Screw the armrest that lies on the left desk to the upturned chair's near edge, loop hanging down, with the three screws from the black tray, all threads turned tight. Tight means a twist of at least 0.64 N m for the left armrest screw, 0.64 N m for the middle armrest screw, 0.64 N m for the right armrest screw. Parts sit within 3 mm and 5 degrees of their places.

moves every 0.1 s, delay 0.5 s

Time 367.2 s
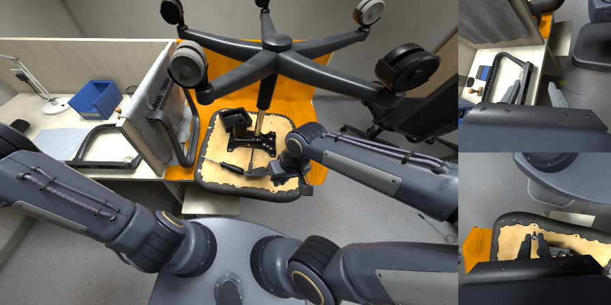C554 R540621309500600500402500482014e577529249 L357615319554569547507553415058e396550289 E509554

L482523499527496500500e475544479
L482519495525494501500e480540478
L483515491523492502500e485535478
L483512488520491503500e488532478
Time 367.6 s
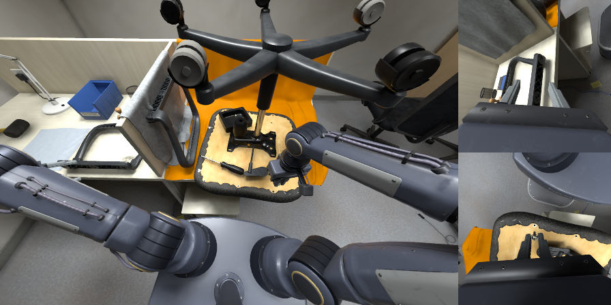C554 R541621309500600500402500482014e577529248 L349631328563545564503580441058e380570287 E509554

L485509488517492503500e492528480
L488507488515493503500
L490505489512493502500
L493503492508495501500
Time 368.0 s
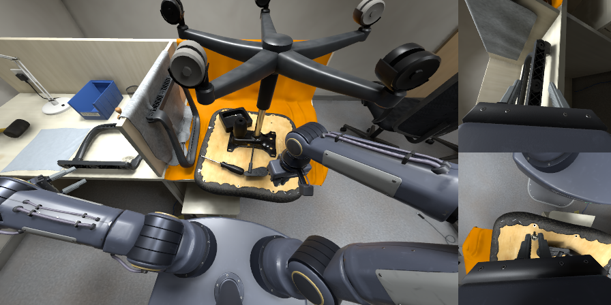C554 R541621309500600500402500482014e577529249 L341641328558517580505597476058e370588277 E509554

L497501495504497501500
L499500498
hold
L501499500500500500500
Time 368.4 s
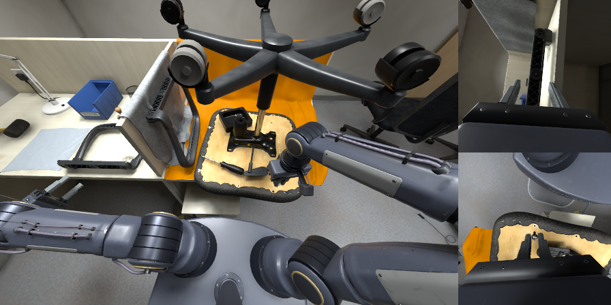C554 R541621309500600500402500482014e578529249 L335645322548497588502600502058e368598270 E509554

hold
L501499499
hold
hold
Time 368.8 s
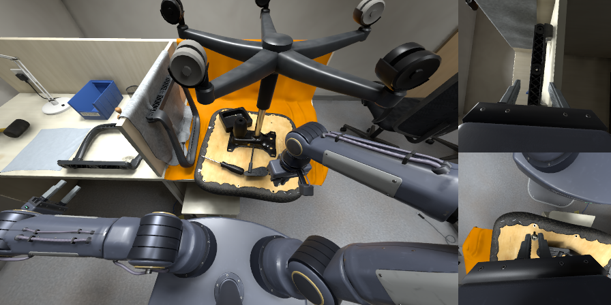C554 R541621309500600500402500482014e578529249 L333646321544493589501600507058e367600268 E509554

L501499499
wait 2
L506499508500499500500e501493498
L511499516500497500500e501487497
L514499522500497500500e502485497
L515499526500497500500e503485500
L515499526501497501500
L515499526500497501500
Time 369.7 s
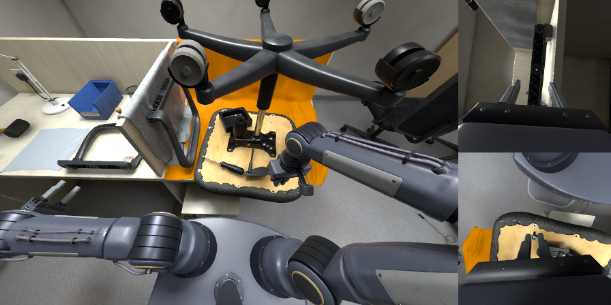C554 R541621310500600500402500482014e578529249 L334646322544493590501600507058e367598268 E509554

L512498523500498500500
L510497520
L508498517
L507498515
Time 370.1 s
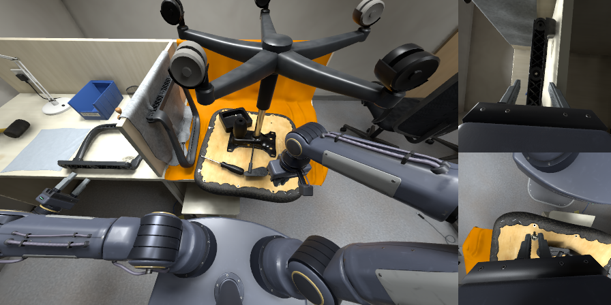C554 R541621310500600500402500482014e577529249 L340646333539492592500600508058e368592268 E509554

L505499509
hold
hold
L500498499500500500460
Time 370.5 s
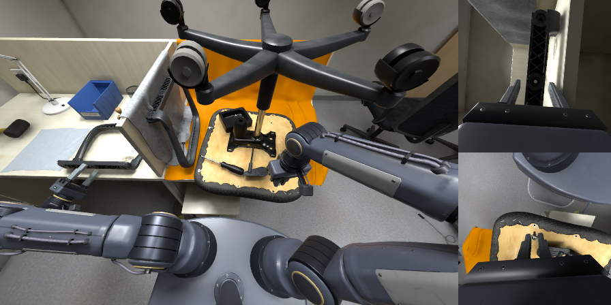C554 R541621309500600500402500482014e577529249 L345646342538492592500600508058e369589272 E509554

L500498499500500500460
L501499500500500500460
hold
L501499500500500500460
L501498499500500500490
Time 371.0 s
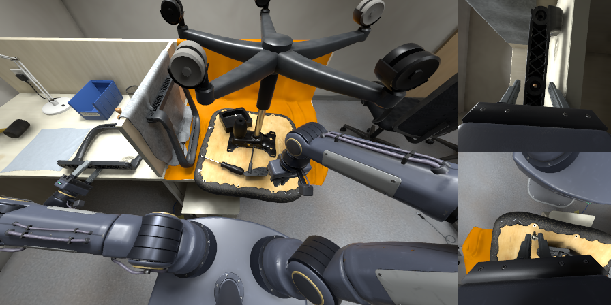C554 R541621309500600500402500482014e577529249 L346645344538492592500600508058e370589273 E509554

L501498499500500500490
L501499499500500500490
hold
hold
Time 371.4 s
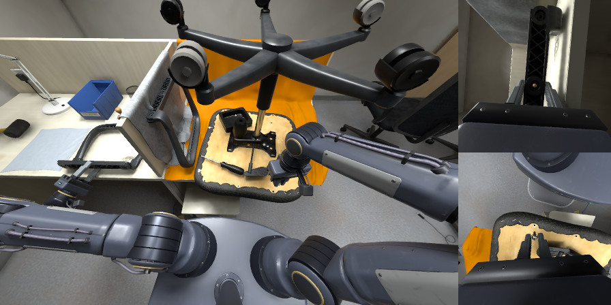C554 R541621309500600500402500482014e577529249 L346645344538493592500600508042e370589273 E509554

L500498500
hold
hold
L501499499
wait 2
L500490495497499500500
L500479490494499500500
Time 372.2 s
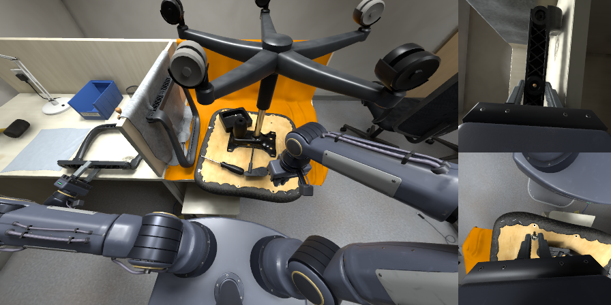C554 R541621309500600500402500482014e577529249 L346646344538492592500600508042e370589273 E509554

L500466484491498501500
L500457480490498501500
L500452477489499500500
L500452476489499499500
L500454474488498499500
L500455471487498499500
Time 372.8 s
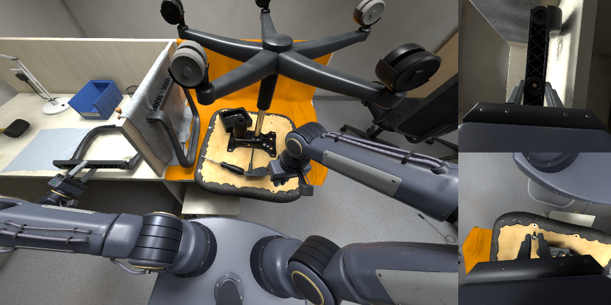C554 R541621309500600500402500482014e578529248 L345638340536503593500600497042e374577272 E509554

L501457468486499499500
L501460467485499499500
L501461464483499499500
L501463463483500499500
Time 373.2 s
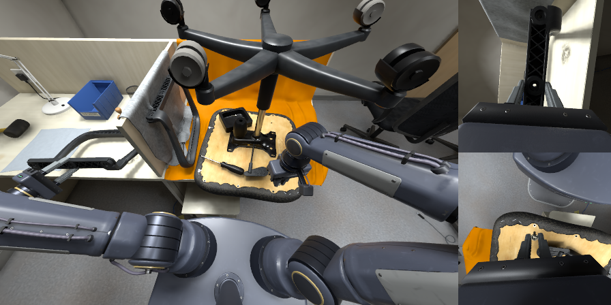C554 R541621309500600500402500482014e577529249 L345619330533525591501596473042e386555270 E509554

L502466462482500499500
L504474464482500500500
L507490469483501500500
L511508475483503500500
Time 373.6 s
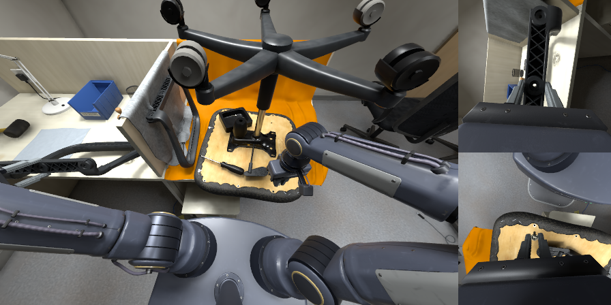C554 R541621309500600500402500482014e577529249 L345602315533550580503584446042e399543270 E509554

L517525482484505500500
L523534489485505499500
L532532497487504498500
L538524504490502498500
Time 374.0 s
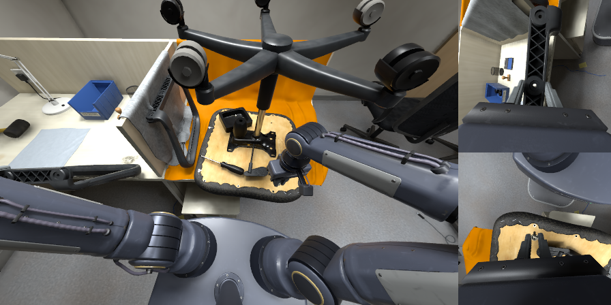C554 R540621310500600500402500482014e577529249 L347593299533573559502562422042e404539270 E509554

L544517511492500498500
L548512515493499498500
L549510517494499498500
L549509517493498498500
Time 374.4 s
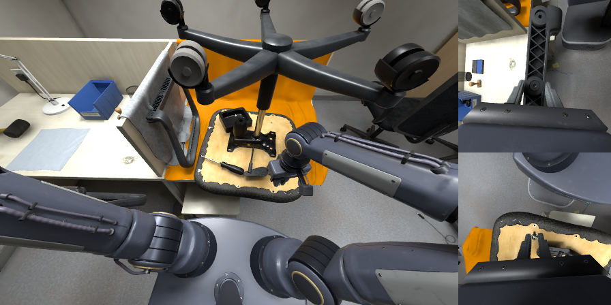C554 R541621309500600500402500482014e577529249 L356606294536586536496539408042e411535272 E509554

L550509518493498498500
L549509517494499498500
L549509516494499499500
L551509514493499499500e519497493
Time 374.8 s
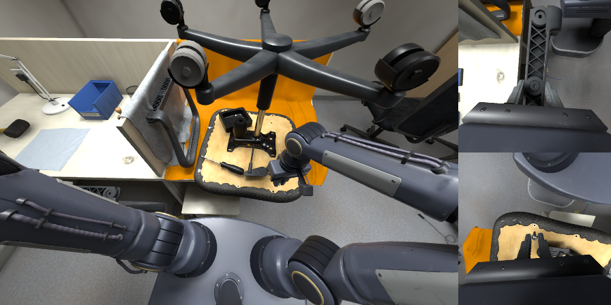C554 R540621309500600500402500482014e577529249 L376614300536590525498528404042e425529269 E509554

L551507511494500498500
L551507508495501498500
L551506505496502499500
L553505502497502499500
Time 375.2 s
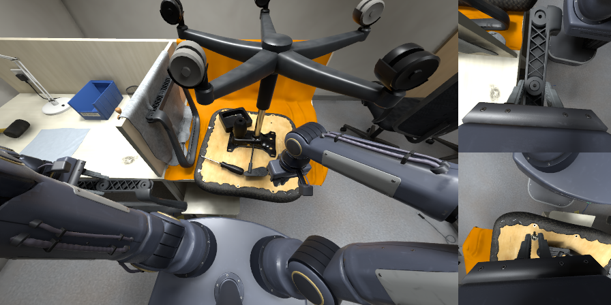C554 R540621309500600500402500482014e577529249 L398620308535593516501516401042e436526264 E509554

L552503500498503499500
L553503498498503499500e517502486
L554503496498503499500e516503485
L554502495498504498500e512503487
